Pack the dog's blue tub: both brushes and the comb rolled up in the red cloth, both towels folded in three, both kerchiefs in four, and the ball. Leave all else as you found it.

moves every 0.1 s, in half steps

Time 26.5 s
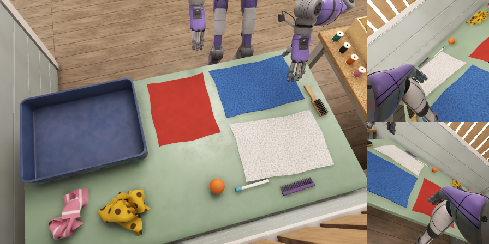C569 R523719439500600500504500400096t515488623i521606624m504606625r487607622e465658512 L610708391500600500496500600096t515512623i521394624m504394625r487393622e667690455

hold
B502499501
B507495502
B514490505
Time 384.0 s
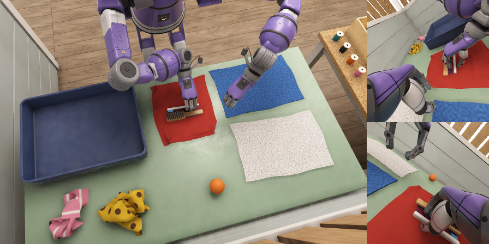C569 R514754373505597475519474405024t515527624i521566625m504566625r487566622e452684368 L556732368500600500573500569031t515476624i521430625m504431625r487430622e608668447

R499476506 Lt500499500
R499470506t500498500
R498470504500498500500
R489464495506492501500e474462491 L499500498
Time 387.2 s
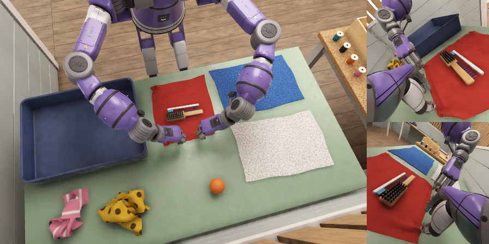C569 R492747330500600501599500516029t515525624i521569625m504569625r487570622e417675368 L530747337500600500597500525030t515476624i521431625m504431625r487430622e581681406

hold
R493512497t500502500i500499500m500498500r500498500 L506512501t500498500i500501500m500501500r500502500
R487524495m500499500r500497500 L510524500i500501500m500499500r500503500
R485528496t501508498i500496499m500498499r500497500 L511528502t500491498i500504499m500502500r500503500
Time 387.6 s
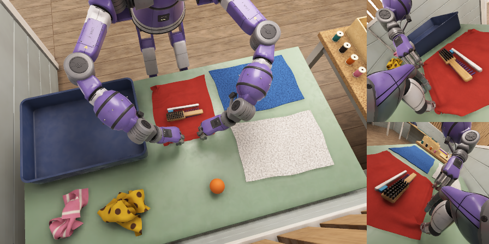C569 R491750329500600500599500516026t515527624i521568625m504568625r487567622e417677369 L531750337500600500597500525027t515474624i521432625m504431625r487433622e581683406

R485526496t500501500i500499500m500499500e498508504 L508526502t500499500i500501500m500500501
R491516497t500505499i500498500m500498500 L506516501t500493499i500503500m500502500
Rt500509498i500495499m500497499 Lt500502501i500500501
Rt500499500i500501500m499500500 Lt500497500i500501500m500502500
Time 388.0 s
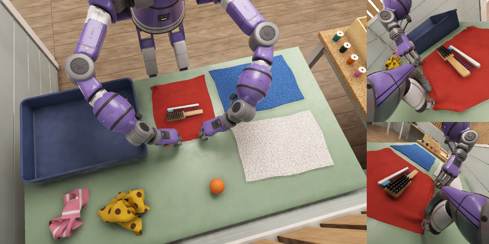C569 R489753329500600500599500516015t516535623i521564624m504565625r487566622e417678369 L532753338500600500597500525021t515469624i521434625m504433625r487434622e580685407

Ri500501501m500500501 L501500502t500504500
Rt499493502 Lt500503500
hold
R500502500 L500502500
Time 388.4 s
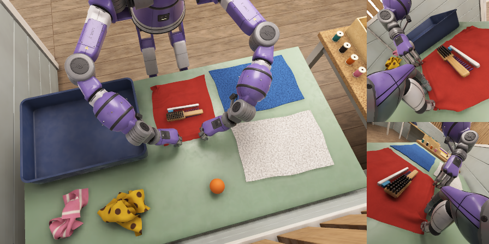C569 R489753329500600500599500516023t515528624i521566626m504566626r487566622e417678369 L533753338500600500597500525023t515472624i521435625m504434625r487434622e581685407

R500510500 L500510500
R500518500 L498518501
R500518500 L500520500
R500516500 L502516499
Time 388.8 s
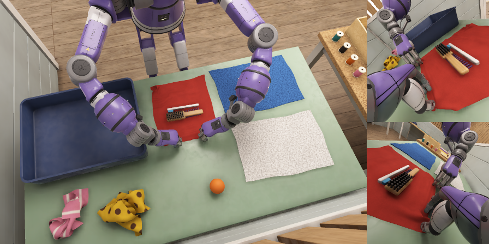C569 R489756329500600500599500516023t515528624i521566626m504566626r487566622e417680369 L533756338500600500597500525023t515472624i521435625m504434625r487434622e580687407

R500510500
L500506500
hold
Rt500501500
Lt500497500i500501500m500501500r500505500
R500508500500500500500 Lt500492498i500504499m500502499
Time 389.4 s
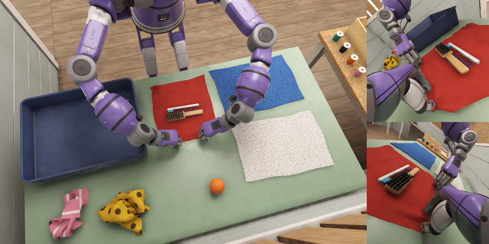C569 R489756329500600500599500516023t515527625i521566626m504566626r487566622e418681369 L532756338500600500597500525022t515472624i521435625m504435625r487435622e580687407

Rt501501500 Lt501487497i500506499m500504499
Lt501491498r500502500
Ri500500499 L500504500t500498500i500502500r500502500
Lt499502501r500503500
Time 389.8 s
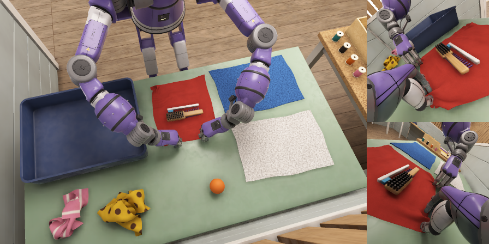C569 R489756329500600500599500516023t515527625i521566625m504566626r487566622e418680369 L532757338500600500597500525008t516461622i521439624m504438624r487439622e579687407

Lt499504501
Rm500500499 Li500499501m500500501r500502500
Ri500500501 Lt500503501
Lt500503501
Lr500501500
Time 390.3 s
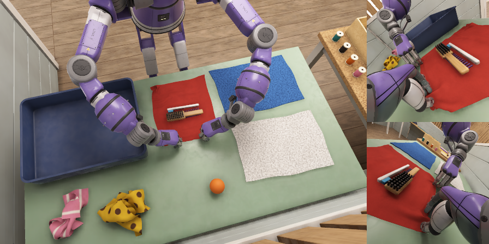C569 R489756328500600500599500516023t515527625i521565626m504566625r487566622e418680369 L532757338500600500597501525013t515467624i521439625m504439625r487442622e580687407

Rt500501499
Rt500503500i500498500m500499501r500498500 Lt500499500m500501500
Rt500505500i500495500m500496500r500495500 L500504500t501490497i500505498m500503499
R501506502i500495500m500495500r500495500 L499504498t502478492i499511496m500506498
R503508501t500505500i500494500m500495500r500495500 L496504498t504471486i499517493m501509496r500501500
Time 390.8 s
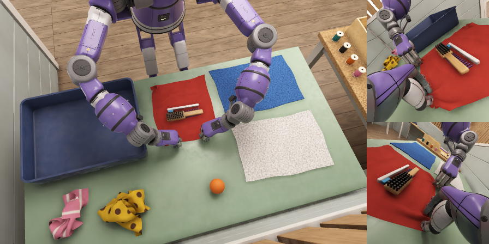C569 R489756329500600500599500516016t515531624i521562626m504562625r487562622e418680369 L532757338500600500597500525000t516457621i521444623m504442624r487443622e579687407

R503508501t500505500i500493500m500495500r500495500 Lt503479489
R502508503i500493500m500495500r500495500 L497502499t503484492i500513495m500505498r500502500
R502508503t500505500i500493499m500495500r500494500 L496502498m500504499
R501508502t500505500i500492499m500495500r500494500 L494502499t504484492i499514494m500504499r500502500
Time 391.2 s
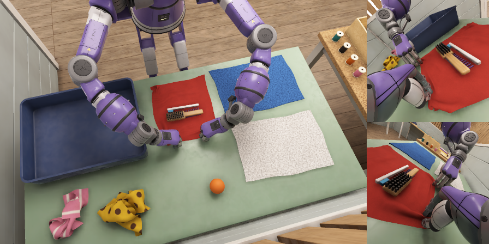C569 R490756329500600500599500516005t515536625i521555626m504556625r487556622e418681369 L531757337500600500597500525000t515450618i522445623m504447622r487445622e579687406

Rt500505500i500493499m500495500r500494500 Lt504484492i498515494m500504499r500502500e499492496
R503508501t500506500i500494499m500495500r500494500 L496502498t504484492m500504499r500502500
R504508502t500501500m500495500r500495500 Lt504483491i499516493m500504499r500502500
Rt500504499i500497499 Li499517493m500505499r500502500
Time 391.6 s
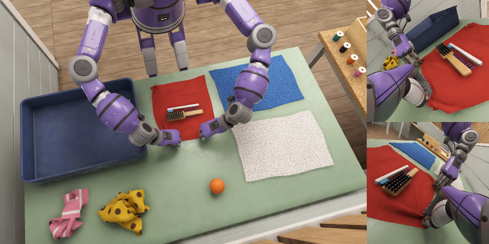C569 R491756329500600500599500516000t515537626i521551626m504551626r487548622e419681369 L531757337500600500597500525000t515449619i521445624m504449622r487447622e579686406

Rt501516495i499491497m500496498 Lt504482491
Rt503529488i498484493m500494495 L500504500i498517493m501505498
Rt505539480i497477489m501490494 L500504500t504481490i498518493r500502500
R500508500 Lm501506497
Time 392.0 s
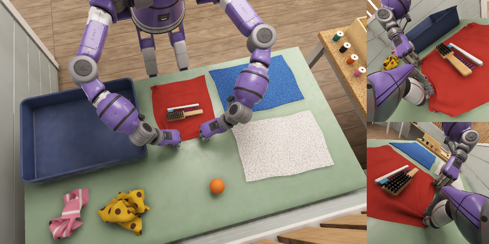C569 R491756329500600500599500516000t514539625i520551626m504549625r487547622e419681369 L530757337500600500597500525000t516447619i525450623m504449623r487449622e579686405

Lt503483490r500502500
Lm500508497r500502500
hold
hold
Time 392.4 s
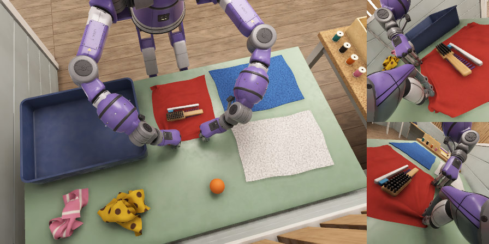C569 R491756329500600500599500516000t515539625i521550626m506549625r487547622e419681369 L530757337500600500597500525000t515443617i524454622m504451623r487451622e579686406

hold
R500500500
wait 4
L500500500
L500494500t503492495i496507496m501502498r500498500
